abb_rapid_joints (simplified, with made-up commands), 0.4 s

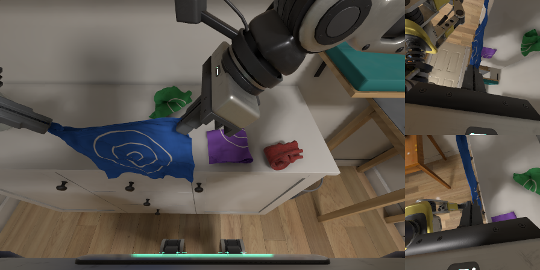R joints 94 37 -80 133 96 -59 9, 286 29 1073, 1 61 -79, 100 -2 -1, 2. L joints 130 100 -117 123 133 -83 116, 290 270 1071, -1 -72 -69, 100 -2 0, 2. Torso joints 423. Base. Head 0 54. Camera 113 0 1286, 58 0 -81, 0 -100 0
T_ROB_R: MoveAbsJ [94.5,36.8,-79.9,132.7,95.9,-59.4,9.4], v10, fine, tool0;
T_ROB_R: g_MoveTo 1.9;
T_ROB_L: MoveAbsJ [129.7,100.1,-117.1,123.0,132.8,-83.2,116.2], v10, fine, tool0;
T_ROB_L: g_MoveTo 1.9;
Set_torso [422.9];
Set_base [0.0,0.0,0.0];
Set_head [0.0,54.3];

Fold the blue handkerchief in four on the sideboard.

T_ROB_R: MoveAbsJ [89.4,37.2,-86.4,135.7,85.0,-55.2,12.0], v150, fine, tool0;
T_ROB_R: g_MoveTo 0.0;
T_ROB_L: MoveAbsJ [125.7,103.3,-122.9,124.8,127.6,-78.3,110.3], v150, fine, tool0;
T_ROB_L: g_MoveTo 0.4;
Set_torso [421.6];
